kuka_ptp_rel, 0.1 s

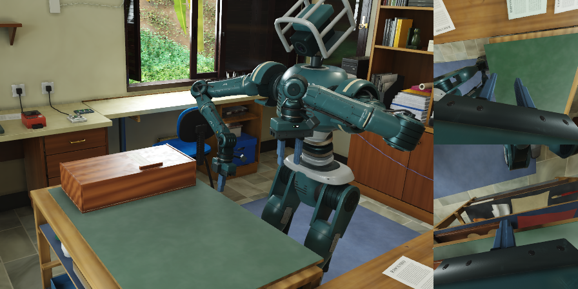R joints 66 62 -119 132 37 -63 86, 262 -234 15, 12 0 -99, -1 100 0, 0. L joints 92 61 -72 113 -81 108 124, 402 277 337, 0 0 -100, 94 -33 0, 38. Torso joints 454. Base. Camera 1230 1089 764, -55 -77 -32, -82 57 3

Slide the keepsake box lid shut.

R: PTP_REL {A1 0.14, A2 -0.07, A3 0.10, A4 -0.31, A5 0.35, A6 0.16, A7 -0.29}
